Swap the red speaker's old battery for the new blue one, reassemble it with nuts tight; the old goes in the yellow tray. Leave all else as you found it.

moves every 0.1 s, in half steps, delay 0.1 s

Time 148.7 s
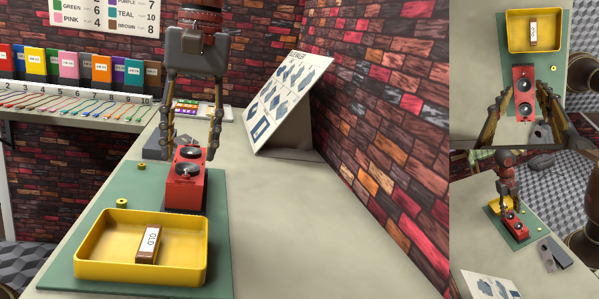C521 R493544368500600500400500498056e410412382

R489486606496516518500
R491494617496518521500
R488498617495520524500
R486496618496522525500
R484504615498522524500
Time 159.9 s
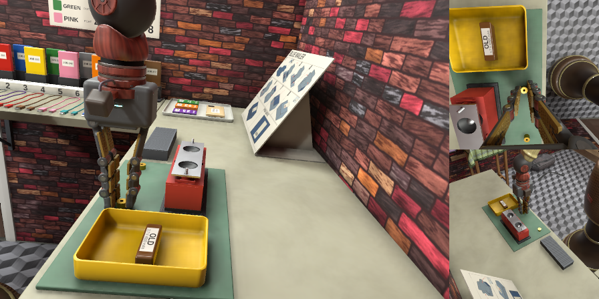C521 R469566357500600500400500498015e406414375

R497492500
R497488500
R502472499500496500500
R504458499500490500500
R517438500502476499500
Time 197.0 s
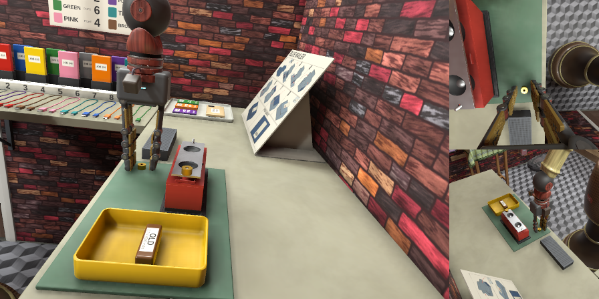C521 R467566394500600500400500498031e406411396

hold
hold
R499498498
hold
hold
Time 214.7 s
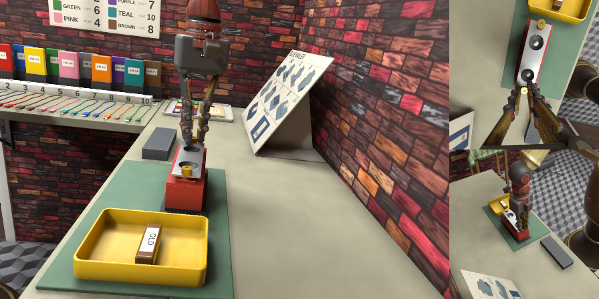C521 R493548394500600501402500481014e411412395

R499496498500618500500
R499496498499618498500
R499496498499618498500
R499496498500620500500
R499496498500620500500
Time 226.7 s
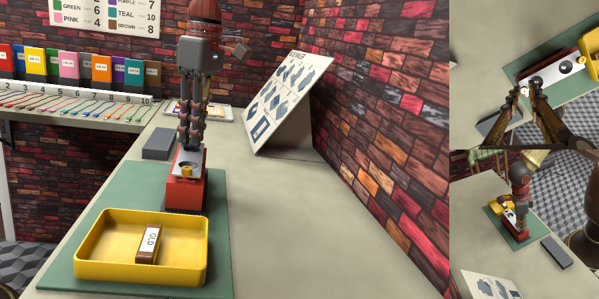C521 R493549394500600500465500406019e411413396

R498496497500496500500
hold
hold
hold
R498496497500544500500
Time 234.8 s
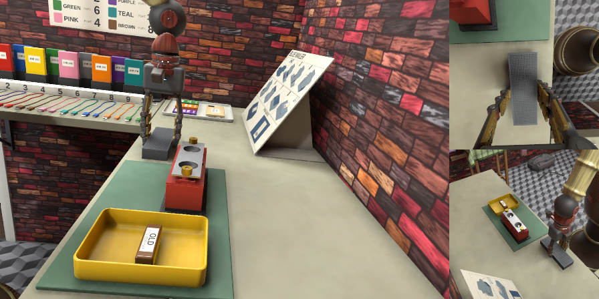C521 R470567432500600500400500498057e407415417

R499484498
R501466494
R502450486
R510430473
R516418458
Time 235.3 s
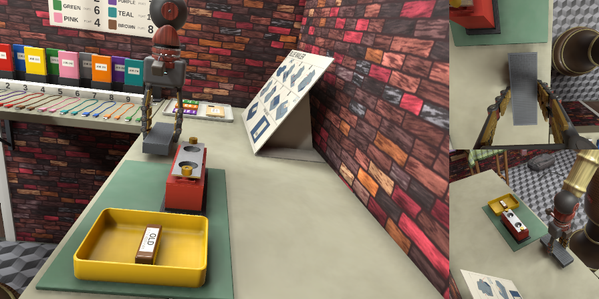C521 R471562431500600500400500498057e405412416

R523418440
R526428428
R533446415
R537462407
R537478400
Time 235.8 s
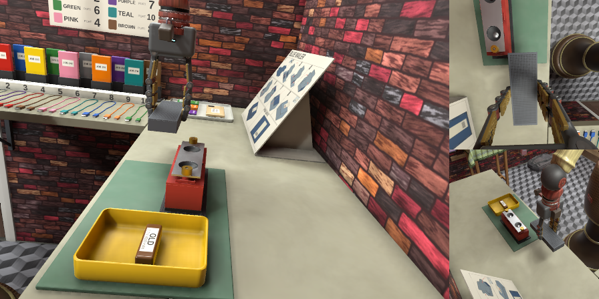C521 R477544415500600501400500498057e400403406

R539480398
R539482398499498498500
R537484400
R535488406
R532496416
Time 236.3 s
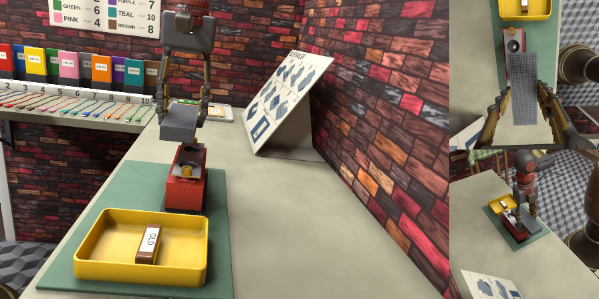C521 R487539390500600501400500497057e404405394

R523508438
R513518460
R502520483
R499514496
R497504500
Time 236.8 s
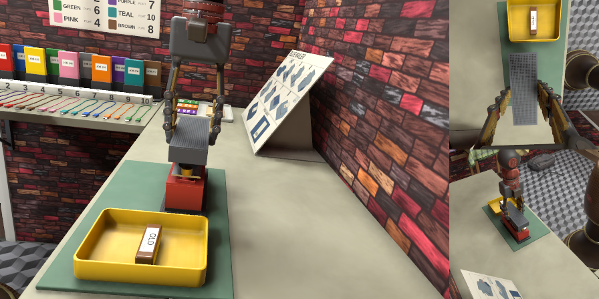C521 R493543376500600500400500497057e409411387

R497502500
hold
hold
hold
R497498500
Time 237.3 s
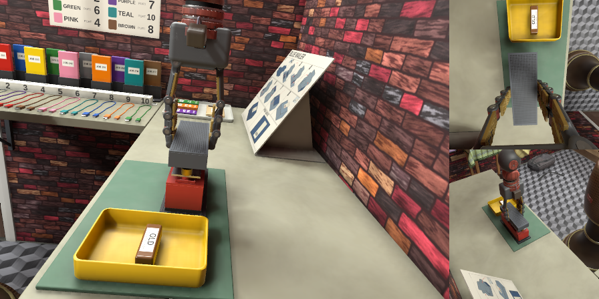C521 R493544376500600500400500497057e409411387

R496504498
R496516498
R496524498
R497526500
R497518500
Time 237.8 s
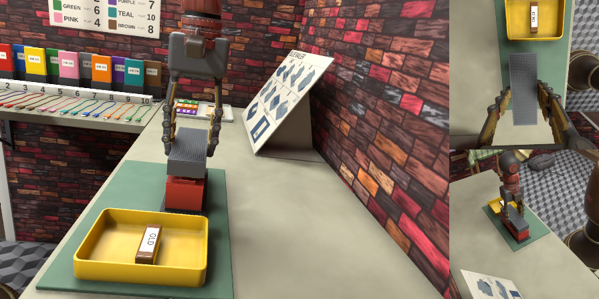C521 R493548376500600500400500497057e411413387

R497510500
R496504498
hold
hold
R497506500
R497512500
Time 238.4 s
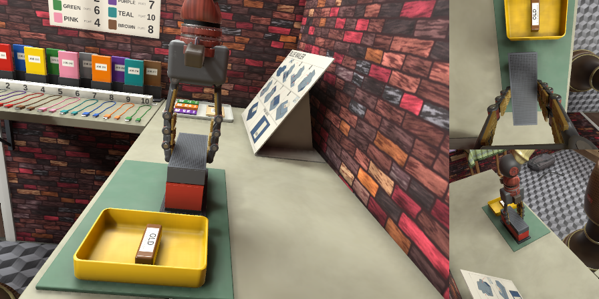C521 R493550376500600500400500497057e412415386

R497514500
R496516498
R497516500
hold
hold
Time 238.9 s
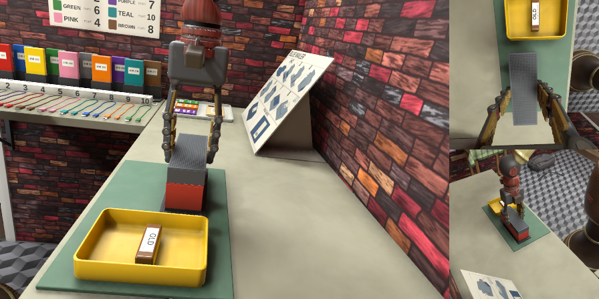C521 R493551376500600500400500497057e412416386

R497506500
R497498500
R497494500
R497492500
R496490498
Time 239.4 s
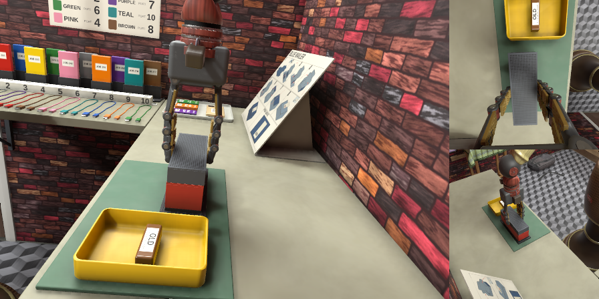C521 R493551376500600500400500497057e412415386

hold
hold
R497494500
R497496500500500500519
hold
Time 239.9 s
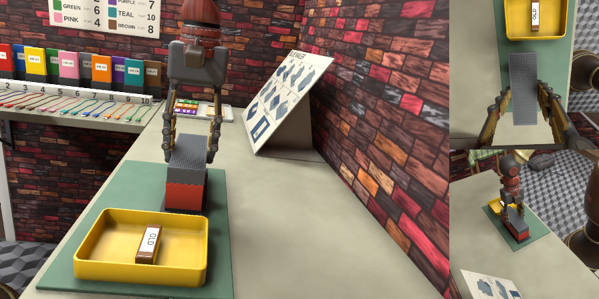C521 R493551376500600500400500497057e411415386

hold
Re510502497
hold
hold
hold
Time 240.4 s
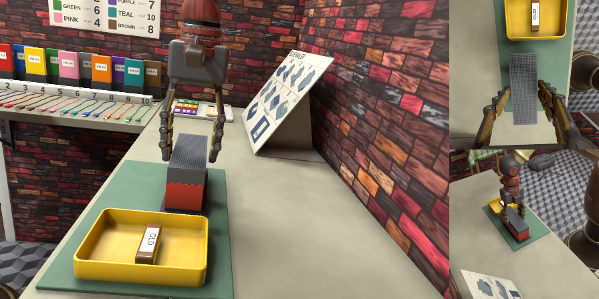C521 R493550376500600500400500497071e412414386

hold
R497496500
R497490500
R497482500
R497468500
R494454499
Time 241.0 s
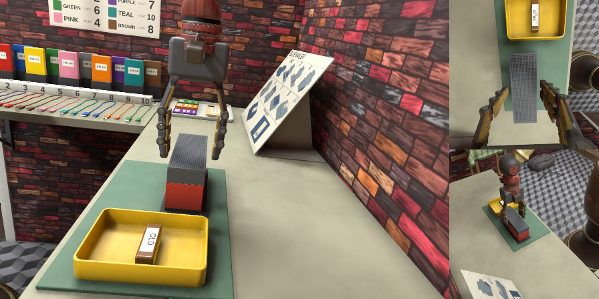C521 R493549376500600500400500497076e411414387

R482436499
R465422496
R446418495
R436422498
R439436499
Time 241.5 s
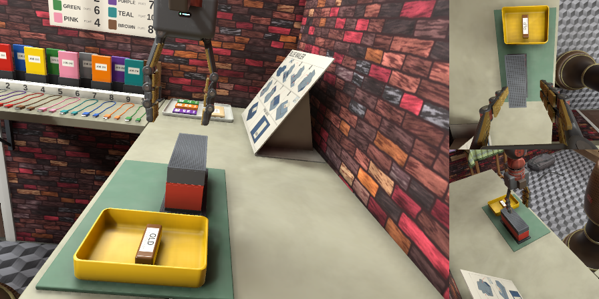C521 R485532376501600500400501497076e402402387

R449450498
R465468496
R478478497
hold
R494492499
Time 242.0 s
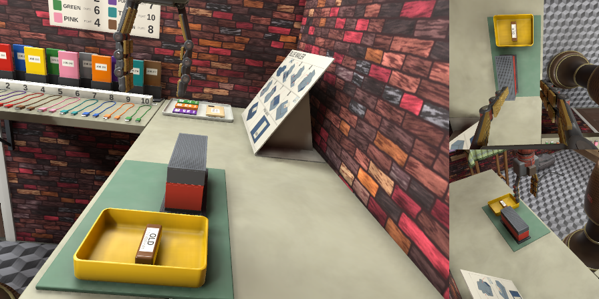C521 R476523375500600500400500497076e391393388

hold
hold
hold
hold
hold
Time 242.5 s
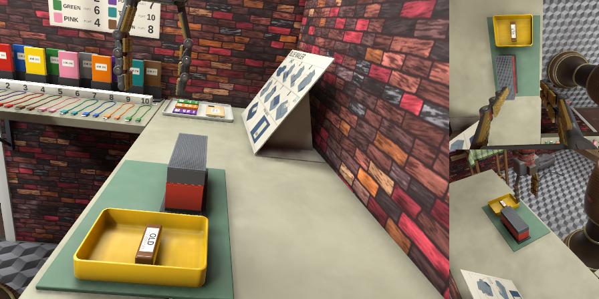C521 R475522375500600500400500497076e390393388

hold
hold
hold
hold
hold
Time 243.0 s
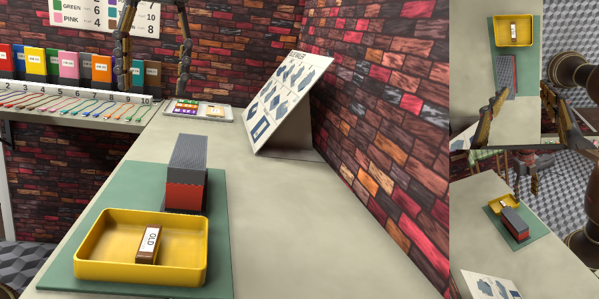C521 R475522375500600500400500497076e390393388

done
